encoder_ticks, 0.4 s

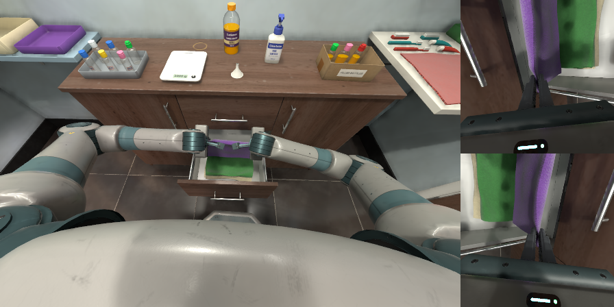R joints 43 27 -75 123 15 -98 -12, 548 -76 575, 57 0 -82, 82 1 57, 8. L joints 55 38 -90 127 21 -90 0, 544 147 575, 57 1 -82, -82 0 -57, 8. Torso joints 500. Base. Head 4 60. Camera 121 5 1208, 50 4 -87, 7 -100 0
2542,2357,1191,3446,2222,933,1915,8,2673,2485,1029,3495,2282,1028,2042,8,500,0,0,2048,2094,2731

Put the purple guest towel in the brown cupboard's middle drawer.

2531,2363,1160,3395,2111,1029,1912,5,2644,2482,1011,3450,2150,1062,2064,6,500,0,0,2048,2094,2729
